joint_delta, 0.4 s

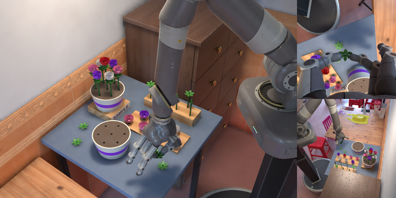R joints 9 41 -3 135 64 5 -101, 422 -65 880, 5 2 -100, 91 41 6, 20, tips 0 -26 158, 30 99 174, 0 18 160, -30 103 172. Torso joints 891. Base. Camera 574 713 1827, -11 -75 -65, -99 15 0

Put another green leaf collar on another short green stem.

R635430463565446529377485t500506497i500496502m500491496r500492503 B500500500
